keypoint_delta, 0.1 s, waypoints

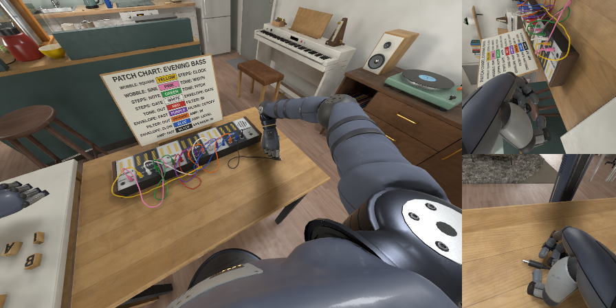R 227 578 461, 40 91 -9, -20 -1 -98, 10, tips 17 29 106, 18 65 108, 7 44 74, -10 40 66, -21 39 59. L -579 430 181, -38 71 60, -84 1 -54, 11, tips 17 -28 106, 17 -65 108, 6 -44 74, -10 -40 66, -22 -40 60. Base. Camera 606, 0 78 63, 100 0 0

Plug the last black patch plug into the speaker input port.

R501518485495501516499502506t500500500i500500500m500500499r500501500l501500500 L500501500497500498505500502t500501500i499500500m500500499r500500500l500500500 B500500500
